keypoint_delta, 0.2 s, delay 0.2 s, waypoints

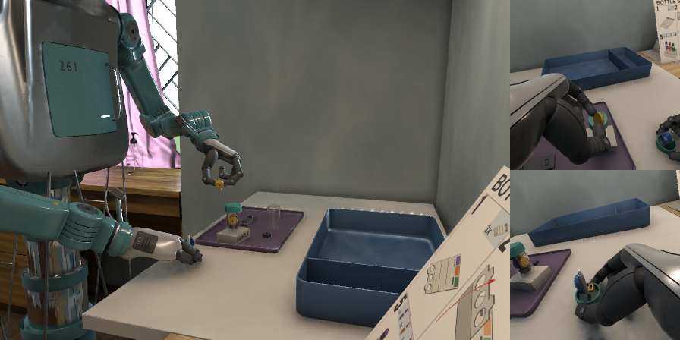R -139 314 779, 41 56 72, 87 -2 -49, 21, tips 16 21 124, 15 69 126, 6 44 67. L -83 199 918, -11 80 -59, -97 3 23, 6, tips 17 -31 106, 18 -61 108, 6 -43 65. Base. Camera 326, 0 17 99, 100 0 0

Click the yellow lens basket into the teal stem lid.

R499501501516499491488500506t499505499i501493499m500500500 L478544456495457456482455457t501498499i501503498m500500500 B500499500
